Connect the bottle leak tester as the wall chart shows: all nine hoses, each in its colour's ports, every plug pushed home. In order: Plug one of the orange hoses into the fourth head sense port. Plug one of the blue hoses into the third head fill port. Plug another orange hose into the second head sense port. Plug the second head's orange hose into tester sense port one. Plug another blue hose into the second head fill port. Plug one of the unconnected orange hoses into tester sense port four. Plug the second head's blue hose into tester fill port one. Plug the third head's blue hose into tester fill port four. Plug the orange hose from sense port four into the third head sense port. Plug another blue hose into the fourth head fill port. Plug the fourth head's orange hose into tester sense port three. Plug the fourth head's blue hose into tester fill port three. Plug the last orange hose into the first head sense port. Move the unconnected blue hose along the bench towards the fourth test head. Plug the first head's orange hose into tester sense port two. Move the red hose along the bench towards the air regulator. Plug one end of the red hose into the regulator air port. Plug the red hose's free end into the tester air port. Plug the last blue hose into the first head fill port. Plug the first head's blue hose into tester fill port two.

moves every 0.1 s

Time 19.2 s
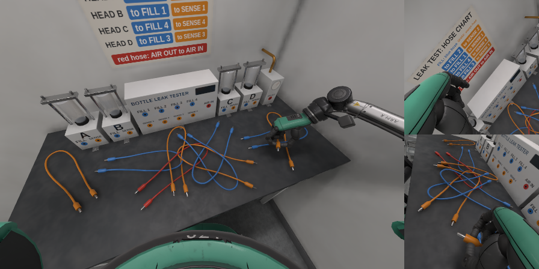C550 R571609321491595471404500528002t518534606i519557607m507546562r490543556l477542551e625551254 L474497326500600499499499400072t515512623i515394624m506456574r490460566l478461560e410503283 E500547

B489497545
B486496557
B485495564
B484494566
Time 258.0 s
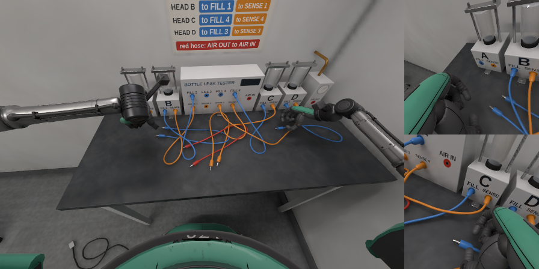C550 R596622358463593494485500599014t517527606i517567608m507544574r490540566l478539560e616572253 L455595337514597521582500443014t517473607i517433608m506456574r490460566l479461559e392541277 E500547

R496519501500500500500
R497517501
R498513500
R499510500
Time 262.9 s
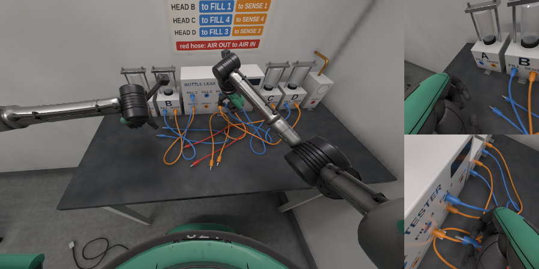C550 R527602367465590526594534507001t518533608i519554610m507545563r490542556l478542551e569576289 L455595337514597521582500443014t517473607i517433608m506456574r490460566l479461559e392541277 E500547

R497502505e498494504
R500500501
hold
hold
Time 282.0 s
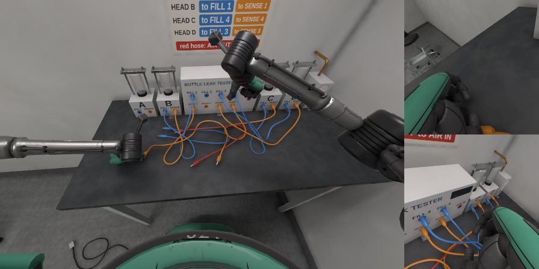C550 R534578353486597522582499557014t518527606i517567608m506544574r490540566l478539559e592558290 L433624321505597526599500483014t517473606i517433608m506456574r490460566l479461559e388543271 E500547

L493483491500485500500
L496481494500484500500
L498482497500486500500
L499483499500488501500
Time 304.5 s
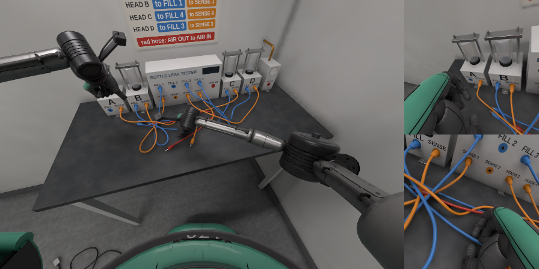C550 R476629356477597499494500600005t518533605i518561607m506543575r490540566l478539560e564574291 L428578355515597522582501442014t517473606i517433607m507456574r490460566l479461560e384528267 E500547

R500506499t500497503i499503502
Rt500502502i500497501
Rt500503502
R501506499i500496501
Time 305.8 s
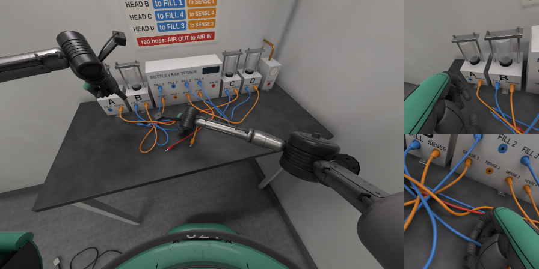C550 R476629356477597499494499600000t518537605i520554607m506543574r490540566l479539559e565574291 L428578355515597522582501442014t517473606i517433607m507456574r490460566l479461560e384528266 E500547

Rt503523485i504479484m500500497r500500497
Ri504479484m500500497r500500497l501500497
Rm500500497r500500497
Rt503521486i505479485m500500497r500500497l500500498
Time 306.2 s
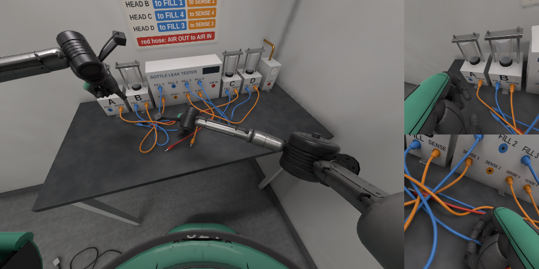C550 R476629356477597499494499600000t518538605i519553607m506543570r490540562l479539556e565574291 L428578355515597522582501442014t517473606i517433607m507456574r490460566l479461560e385528266 E500547

Rm500500497r500500497l500500498
Rm500500497l500501498
Rm500500497r500501497l500501498
R501497498m500500497l500501498
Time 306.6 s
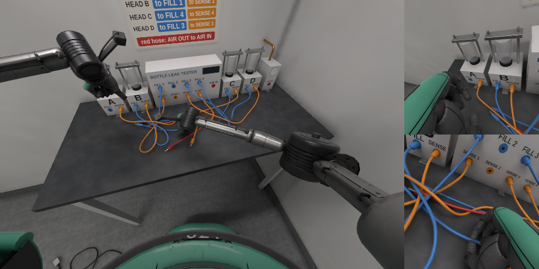C550 R476629356477597499494499600000t518538605i519553607m506543566r490540559l479540553e565574291 L428578355515597522582501442014t517473606i517433607m507456574r490460566l479461560e384528266 E500547

R503493494497500499500
R503486489496500498500m500501498r499501499l500501499
R504479485496500497500t502519488i504482487r499501499l500501499
R504473480496499496500t501515492i503485491m500501498r500501498l500501499
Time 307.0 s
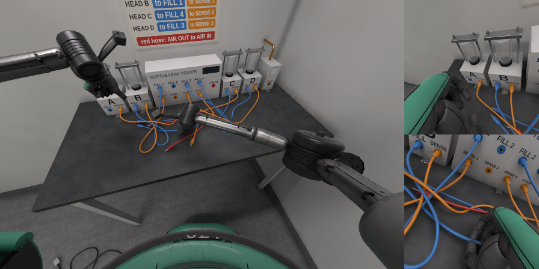C550 R477624351480598495494504600000t518538605i519553607m506544563r490542557l478541551e567572291 L428578355515597522582501442014t517473606i517433607m507456574r490460566l479461560e384528266 E500547

R504469473495498495500t502516491i504484490m500501499r500501499l500501499
R504467468495497494500t502518488i504482487r500502499e508487506
R506465465494496494500t503521486i505480485
R507463465493496494500t503523484i505478483
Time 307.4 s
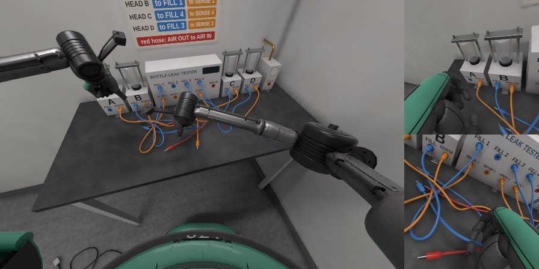C550 R480610338488598488491511599000t518538606i519553608m506545562r490543555l478542550e571568293 L428578355515597522582501442014t517473606i517433607m507456574r490460566l479461560e384528266 E500547

R508460467493496495500
R510458470492497496500
R513458472491497496500
R516457474491497497500e506483506
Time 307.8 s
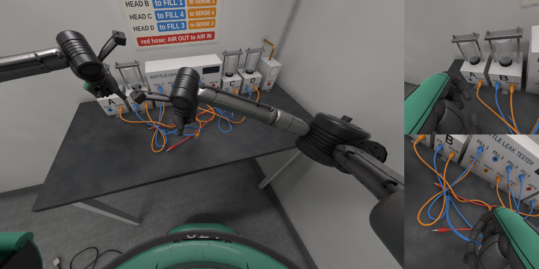C550 R485593325494597477487522597000t518538606i519553608m506545562r490544555l478542550e573563295 L428578355515597522582501442014t517473606i517433607m507456574r490460566l479461560e384528266 E500547

R518457476491497497500e510475507
R525463483491497498500e519465506
R534472492492497498500e530469500
R544484501494498500500e538485490
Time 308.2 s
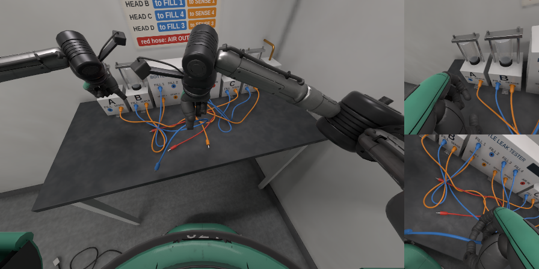C550 R493579317498594467485532593000t518538606i519553608m506545562r490544555l478542550e581551297 L428578355515597522582501442014t517473606i517433607m507456574r490460566l479461560e385528266 E500547

R549495508495499502500e542498482
R551503513496500502500t503521485i505479484e542502478
R551506514498500503500t503522485
R550506514498500503500t503523484i505478483
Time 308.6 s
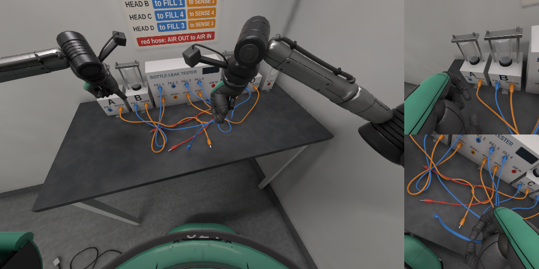C550 R516578322495592461483537591000t518538606i519553608m506545562r490544555l478542550e599551288 L428578355515597522582501442014t517473606i517433607m507456574r490460566l479461560e384528266 E500547

R550506514498500503500
R550508515499501502500
R550510515500501502500
R549511515501501503500
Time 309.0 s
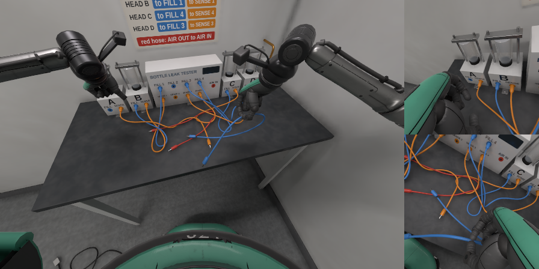C550 R538582328491591460482538591000t518538606i519553608m506545562r490544555l478542550e613551275 L428578355515597522581501442014t517473606i517433607m507456574r490460566l479461560e384528266 E500547

R548513516502501503500
R546516517503501502500
R544519517504501503500
R541520516505501503500
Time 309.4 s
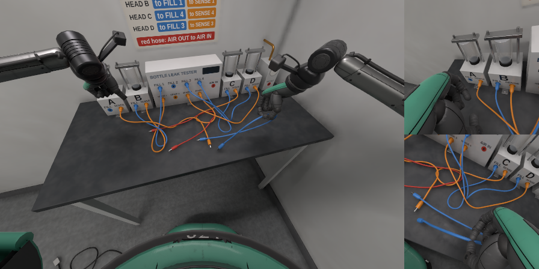C550 R557589335486592463481534592000t518538606i519553608m506545562r490544555l478542550e621551264 L428578355515597522582501442014t517473606i517433607m507456574r490460566l479461560e384528266 E500547

R537519515506501502500
R532517514506501502500
R528516513505500502500
R523514511505500501500
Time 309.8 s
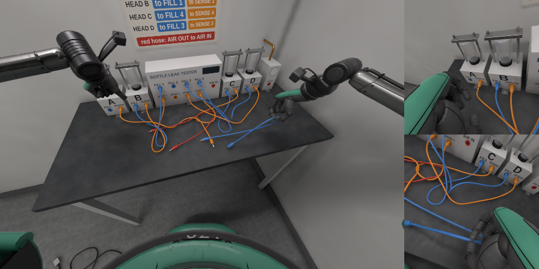C550 R571596342482594470481526595000t518538606i519553608m506545562r490544555l478542550e624551258 L428578355515597522582501442014t517473606i517433607m507456574r490460566l479461560e384528266 E500547

R518512509504501501500
R513508505503501501500
R506503502t502519487i504481486
Rt502516490i504484489
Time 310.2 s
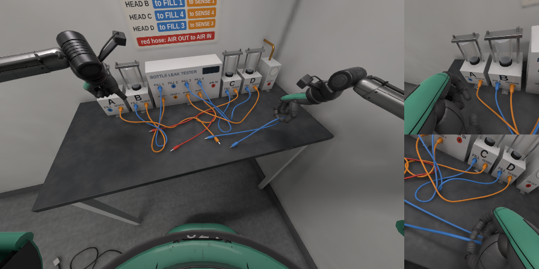C550 R577600344481595475481522596000t518538606i519553608m506545562r490544555l478542550e625551255 L428578355515597522582501442014t517473606i517433607m507456574r490460566l479461560e384528266 E500547

Rt501512494i502488493m500500499
Rt501511494
Rm500500501
Rm500500501
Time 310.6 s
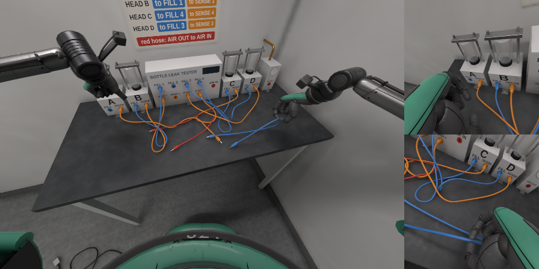C550 R577600345481595475481522596000t518537606i520553608m506545562r490544555l478542550e625551255 L428578355515597522582501442014t517473606i517433607m507456574r490460566l479461560e384528266 E500547

hold
R499499500
hold
hold
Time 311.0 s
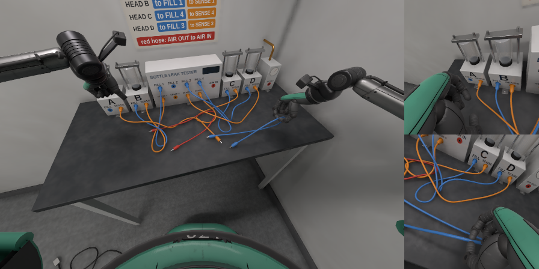C550 R576600345481595475481522596000t518537606i520553608m506545562r490544555l478542550e625551256 L428578355515597522582501442014t517473606i517433607m507456574r490460566l479461560e384528266 E500547

R500500500
R501501501
R506505503
R512511507501499501500
R517515510503500501500
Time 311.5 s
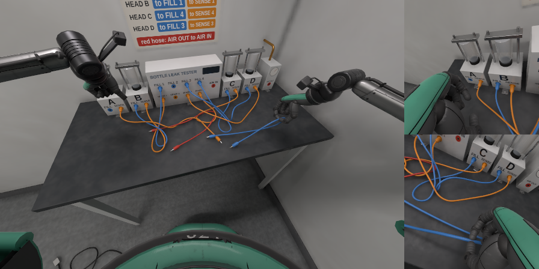C550 R579603346481595475480521596000t518537606i520553608m506545562r490544555l478542550e625552256 L428578355515597522582501442014t517473606i517433607m507456574r490460566l479461560e385528266 E500547

R520518513504500500500t501513493i502487492
R523521514506500500500t501515491i502485490
R524523515508500501500t501513493i502487492
R523524514509500501500t501515491i503485490
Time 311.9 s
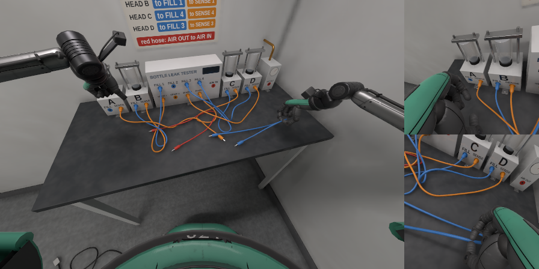C550 R588611353479596483480513597000t518538606i519553608m506545562r490544555l478542550e624554256 L428578355515597522582501442014t517473606i517433607m507456574r490460566l479461560e384528266 E500547

R520523513509499501500t502518489i504483488
R517522510507499501500t502520487i504481486
R514521508506500501500t503522485i505480484
R510519506t503524483i505478482
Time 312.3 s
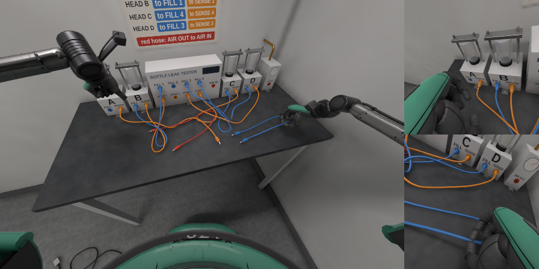C550 R595621358477597493479502598000t518538606i519553608m506545562r490544555l478542550e622558256 L428578355515597522582501442014t517473606i517433607m507456574r490460566l479461560e384528266 E500547

R507517504503500500500
R503514502t503522485i505479484
R501511501t502519487i504481486
R500505500t502513492i503488491m500499502r500499502l500499501
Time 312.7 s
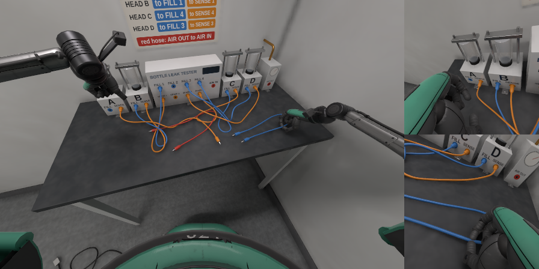C550 R597628359477597495479500598000t518538606i519553608m506545562r490544555l478542550e621561256 L428578355515597522582501442014t517473606i517433607m507456574r490460566l479461560e384528266 E500547

Rt500500499i500502497m500499504r500498504l501498505
R500500500t499490500i498513499m500500507r500498509l501497507
R500500500t499488501i498514500m500499506r500499505l501499505
Rt500489502i499511501m500500503l500500502
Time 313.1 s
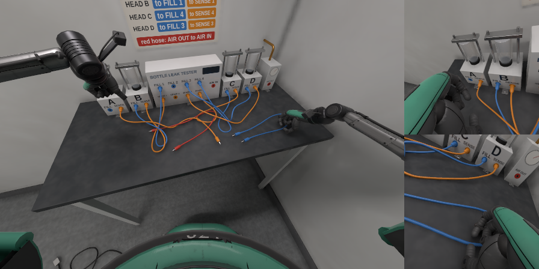C550 R597628359477597495479500598005t517533606i518561607m507544568r490541562l479539556e621562257 L428578355515597522582501442014t517473606i517433607m507456574r490460566l479461560e384528266 E500547

Rt500496500i499504500m500500505r500500502l500500502
Ri500500501
Ri500499500
Rt500501500r500499501l500500501
R500499500r500499501
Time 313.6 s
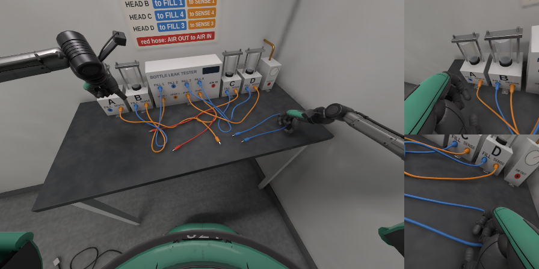C550 R597628359477597495479500598014t517526606i517567608m507544574r490541565l478539559e621561256 L428578355515597522582501442014t517473606i517433607m507456574r490460566l479461560e384528266 E500547

R500495500
R501490500
R503485500
R506483500
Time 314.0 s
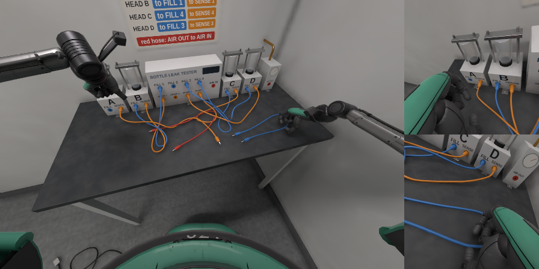C550 R598625359477597495479500598014t517527606i517567608m507544574r490540566l478539559e622560256 L428578355515597522582501442014t517473606i517433607m507456574r490460566l479461560e384528266 E500547

R509483500
R511484500
R512487500
R512490500
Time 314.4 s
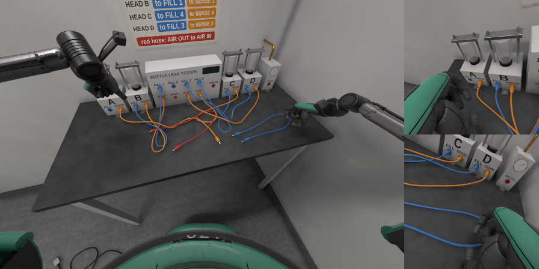C550 R602618359477597495479500598014t517527606i517567608m507544574r490540566l478539559e623558255 L428578355515597522582501442014t517473606i517433607m507456574r490460566l479461560e384528266 E500547

R508494500
hold
hold
hold
